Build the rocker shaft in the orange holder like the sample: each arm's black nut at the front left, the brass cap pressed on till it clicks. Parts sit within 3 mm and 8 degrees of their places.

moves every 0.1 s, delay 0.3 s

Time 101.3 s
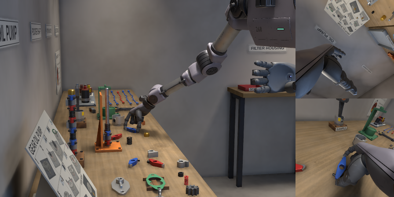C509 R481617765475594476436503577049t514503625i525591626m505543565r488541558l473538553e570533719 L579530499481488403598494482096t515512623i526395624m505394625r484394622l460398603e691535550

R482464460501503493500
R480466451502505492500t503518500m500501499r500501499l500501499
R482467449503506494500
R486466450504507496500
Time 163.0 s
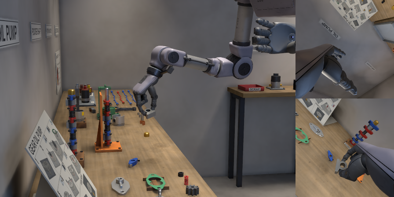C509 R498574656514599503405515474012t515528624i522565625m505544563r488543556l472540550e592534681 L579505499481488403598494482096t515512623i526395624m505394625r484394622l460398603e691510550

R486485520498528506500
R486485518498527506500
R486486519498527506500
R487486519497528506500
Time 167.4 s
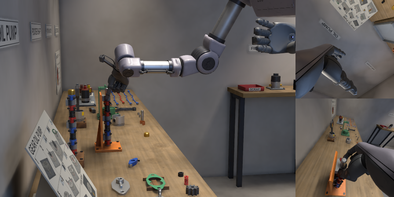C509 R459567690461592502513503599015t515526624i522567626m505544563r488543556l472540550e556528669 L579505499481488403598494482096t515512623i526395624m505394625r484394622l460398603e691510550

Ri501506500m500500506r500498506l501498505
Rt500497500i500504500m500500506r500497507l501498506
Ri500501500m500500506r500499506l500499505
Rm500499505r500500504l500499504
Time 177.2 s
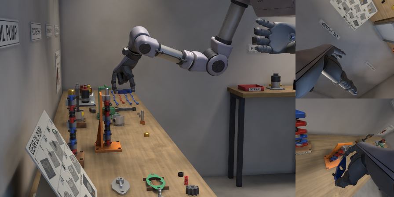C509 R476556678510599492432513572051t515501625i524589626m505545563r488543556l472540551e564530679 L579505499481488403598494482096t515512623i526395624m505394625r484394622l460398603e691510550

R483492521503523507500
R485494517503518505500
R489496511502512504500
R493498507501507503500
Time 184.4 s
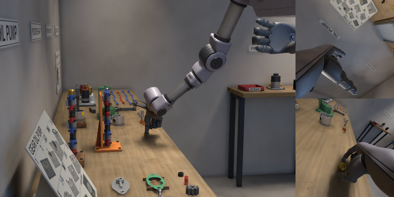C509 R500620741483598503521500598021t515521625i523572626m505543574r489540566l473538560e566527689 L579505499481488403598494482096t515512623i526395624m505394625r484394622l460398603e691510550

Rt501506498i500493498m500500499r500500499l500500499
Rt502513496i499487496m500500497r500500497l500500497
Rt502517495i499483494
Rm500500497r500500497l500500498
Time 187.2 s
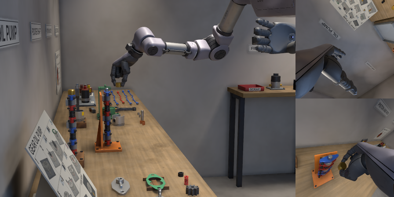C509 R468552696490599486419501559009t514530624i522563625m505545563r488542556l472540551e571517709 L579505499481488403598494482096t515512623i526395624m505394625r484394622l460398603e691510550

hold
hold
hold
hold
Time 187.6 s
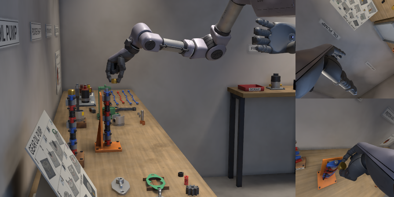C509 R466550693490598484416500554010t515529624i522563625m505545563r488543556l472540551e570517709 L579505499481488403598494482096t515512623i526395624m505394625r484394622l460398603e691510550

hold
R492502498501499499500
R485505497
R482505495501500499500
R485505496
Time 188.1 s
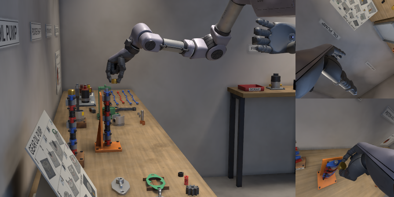C509 R466550693490598485416500554010t515529624i522563625m505545563r488543556l472540550e569518708 L579505499481488403598494482096t515512623i526395624m505394625r484394622l460398603e691510550

R489505497
R494506499
R498508500
R499509500
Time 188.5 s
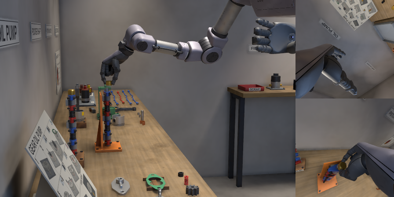C509 R459552692492599485415501553010t515529624i522563625m505545563r488543556l472540550e563521699 L579505499481488403598494482096t515512623i526395624m505394625r484394622l460398603e691510550

R499509500
R500509500t502513496i499488496
Rt501504499i500496499
Rt500499500i500501500
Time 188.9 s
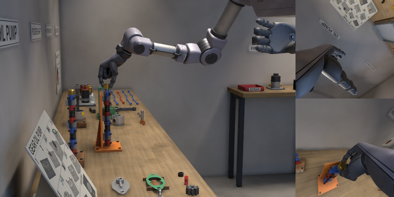C509 R458556691492599486415501553010t515529624i522563625m505545563r488543556l472540550e563522697 L579505499481488403598494482096t515512623i526395624m505394625r484394622l460398603e691510550

hold
Rt500499500i500501500
hold
Rt500497500i500503500
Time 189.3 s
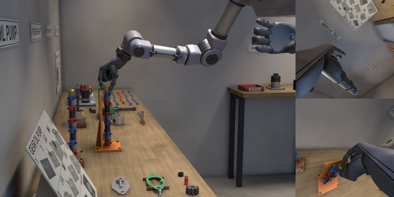C509 R458558691492599486415501553013t515527624i522566625m505545563r488543556l472540550e564523697 L579505499481488403598494482096t515512623i526395624m505394625r484394622l460398603e691510550

Rt501493500i501507500m500499503r500499503l500499503
Rm500500506r500499505l501498505
Rt500496500m500500506r500499505l501498505
Rm500500506r500499505l500499505
Rm500499505r500499504l500500504
Rr500498504
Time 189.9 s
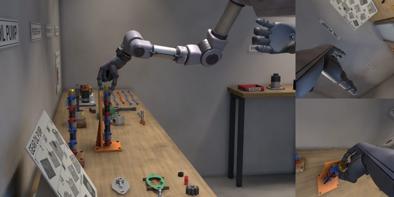C509 R458558691492599486415501553022t516521624i523572625m505544567r488542560l473538554e564523697 L579505499481488403598494482096t515512623i526395624m505394625r484394622l460398603e691510550

Rm500500502
Rl500500501
hold
hold
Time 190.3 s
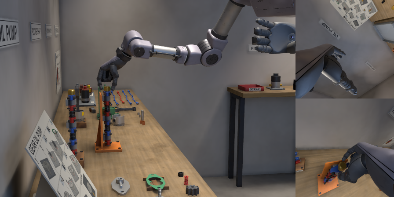C509 R458558691492599486415501553023t515520624i523573625m505544574r489540566l473538559e564523697 L579505499481488403598494482096t515512623i526395624m505394625r484394622l460398603e691510550

R499491501
R497483502
R488486505
R482495508
R485503506
R493507503
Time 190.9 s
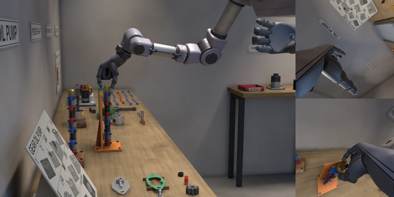C509 R457553692491599486415500553023t515520624i523573625m505544574r489540566l473538560e561521698 L579505499481488403598494482096t515512623i526395624m505394625r484394622l460398603e691510550

R499511501
R502516500
R503519499t501505500
R504522499t502507500
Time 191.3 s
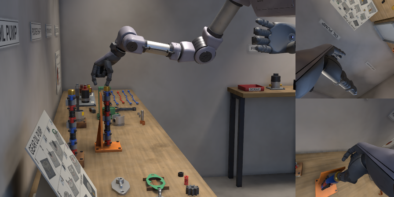C509 R451553694492599485415501553025t514518624i523573625m505544574r489540566l473538560e557520696 L579505499481488403598494481096t515512623i526395624m505394625r484394622l460398603e691510550

R505523498t502509500
R506521498501500501500t502511500
R506514497t502513500
R507506497t502514500
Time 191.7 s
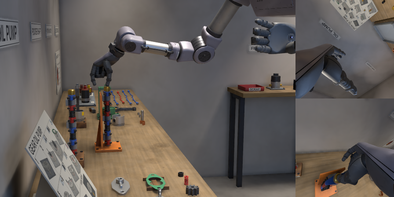C509 R450554695493599485415502553030t514513624i523573625m505544574r489540566l473538560e557520696 L578506499481488403598494482096t515512623i526395624m505394625r484394622l460398603e691510550

R511501496t502514500
R514499494t502511500
R514502494
R512506495t499497500
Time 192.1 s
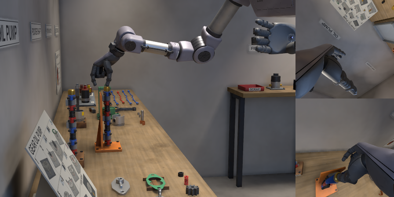C509 R451554694494599485415503552025t515518624i523573625m505544574r489540566l473538560e557520696 L579506499481488403598494482096t515512623i526395624m505394625r484394622l460398603e691510550

R508510497t499493500
R504512499t499498500i500499500
R500509500t499499500i499495500
Rt499500500i499492500
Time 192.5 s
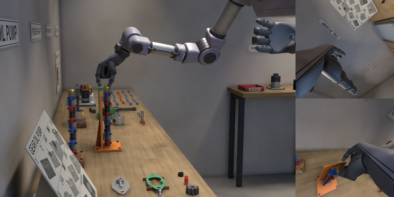C509 R457554692492599486415500553015t516528624i523573625m505544574r489540566l473538560e562521698 L579505499481488403598494482096t515512623i526395624m505394625r484394622l460398603e691510550

Ri499490500
Rt500505499i500498499m500500499r500500499l500500499
Rt500501500i500499500m500500501r500500501l500499500
Rt500503500
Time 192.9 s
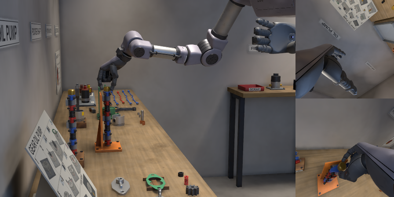C509 R458558692491599486415500553016t515524624i522566626m505544574r489540566l473538560e564522697 L579505499481488403598494482096t515512623i526395624m505394625r484394622l460398603e691510550

Rt501500500i500499500m500500501
Rt501504500i500496499m500500498r500501498l500501498
R500498500m500500497r500500497l500500498
R500496500m500500497r500500497l500500498
R500496500t500504499i500496499m500500497r500500497l500500498
Ri500495499m500500497
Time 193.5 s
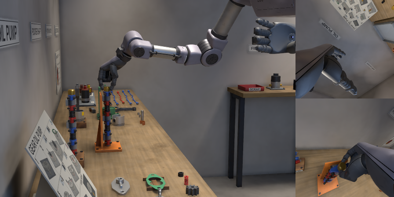C509 R458558692492599486415500553012t515527624i522564625m505544573r489540565l473538558e564522697 L579505499481488403598494482096t515512623i526395624m505394625r484394622l460398603e691510550

Rr500501498l500501498
hold
hold
hold
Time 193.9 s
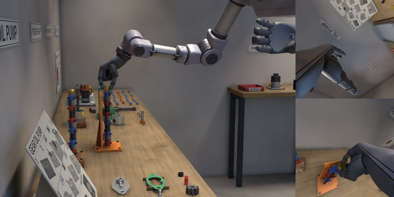C509 R458557692492599486415500553011t515528624i522564625m505544570r489540562l473537556e564522697 L579505499481488403598494482096t515512623i526395624m505394625r484394622l460398603e691510550

hold
Rt500502500i500498500
Rt500501500i500501500
Rt500499500
hold
Rt500499500i500501500
Rt500498500
Rt500495500i500505500
Rt501492500i501508500m500500503r500499502l500500502
Rt501494500m500500504r500499504l500499503
Rm500500504l500499503
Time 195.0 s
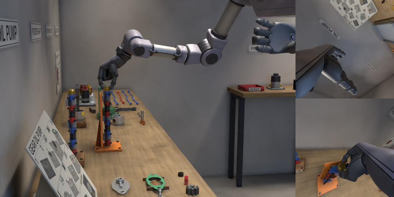C509 R458557692491599486415500553016t514524624i522567626m505544569r489541561l473538555e564522698 L579505499481488403598494482096t515512623i526395624m505394625r484394622l460398603e691510550

Rt500499500r500500503l500500502
Ri500501500
R500495500m500500501l500500501
R501487500
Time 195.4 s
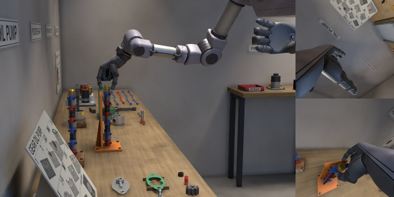C509 R458557692492599486415500553025t515518624i523574626m505544573r489540566l473538559e564522698 L579505499481488403598494482096t515512623i526395624m505394625r484394622l460398603e691510550

R507481499
R519481498
R532481496
R542480496
R545480495
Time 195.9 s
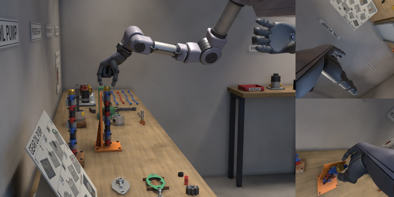C509 R460551691491599486415500553026t515518624i523574626m505543574r489540566l473537559e566520702 L579505499481488403598494482096t515512623i526395624m505394625r484394622l460398603e691510550

R542481495
R535484495
R524489497
R514494497
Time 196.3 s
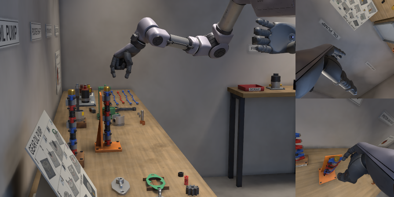C509 R477542690491599486415499553026t515518624i523574626m505543574r489540566l473537559e577509720 L579505499481488403598494482096t515512623i526395624m505394625r484394622l460398603e691510550

hold
R501500499
hold
hold
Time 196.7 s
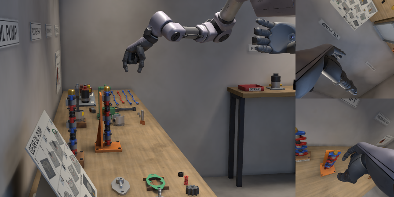C509 R486538688491599486415500553026t515518624i523574626m505543574r489540566l473537559e579498730 L579506499481488403598494481096t515512623i526395624m505394625r484394622l460398603e691510550

hold
hold
hold
hold
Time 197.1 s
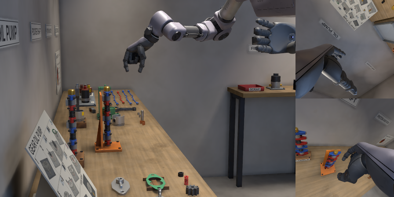C509 R486538688491599486415500553026t515518624i523574626m505543574r489540566l473537559e579497730 L579505499481488403598494482096t515512623i526395624m505394625r484394622l460398603e691510550

hold
hold
hold
hold
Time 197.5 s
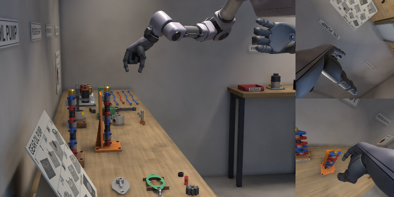C509 R486538688492599486415500553026t515518624i523574626m505543574r489540566l473537559e579497730 L579505499481488403598494482096t515512623i526395624m505394625r484394622l460398603e691510550

hold
hold
hold
hold
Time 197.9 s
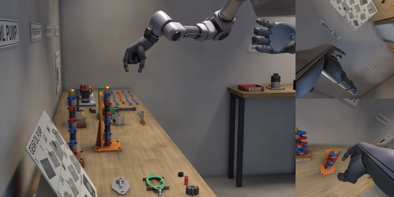C509 R486538688492599486415500553026t515518624i523574626m505543574r489540566l473537559e579497730 L579505499481488403598494482096t515512623i526395624m505394625r484394622l460398603e691510550

done
